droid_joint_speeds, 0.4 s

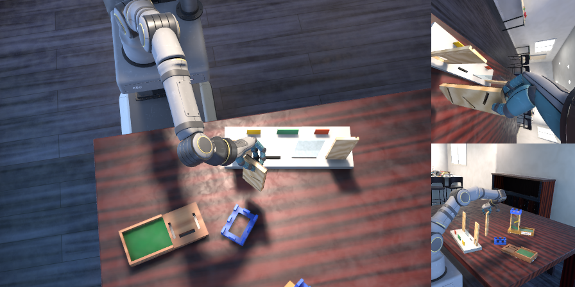R joints -23 44 -19 58 63 84 -143, 555 257 239, 39 38 -84, -66 75 3, 8, tips 13 25 104, 18 46 105, 3 47 105. Torso joints 503. Base. Camera 975 129 1398, -39 3 -92, 15 99 -3

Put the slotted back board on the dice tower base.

[0.00, -0.16, -0.14, 0.25, -0.01, -0.40, 0.37, 1.00, 0.000, 0.000, 0.000, 0.000, 0.000, 0.000, 0.000, 0.000, 0.000, 0.000, 0.000, 0.000, 0.000]
